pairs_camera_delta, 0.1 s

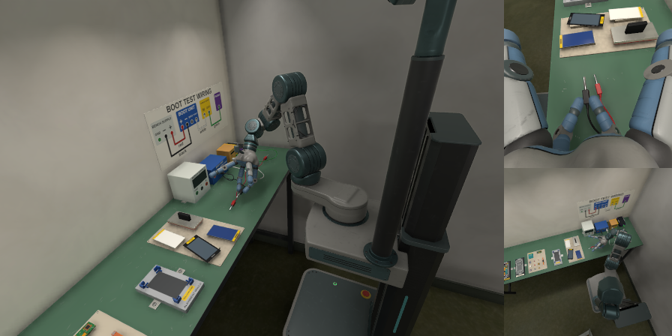R -48 79 1019, -23 95 -20, -30 12 95, 122, tips 0 -126 136, 126 0 136, 0 15 159, -22 0 161. Base. Camera 635, -9 -87 -49

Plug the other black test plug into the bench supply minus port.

position x=-12 y=-2 z=+1 rotation rx=+0.7 ry=+12.7 rz=+6.2 grip=-15 thumb thumb_x=+0 thumb_y=+0 thumb_z=+0 index index_x=+0 index_y=+0 index_z=+0 middle middle_x=-1 middle_y=-8 middle_z=-3 ring ring_x=+14 ring_y=+0 ring_z=-6
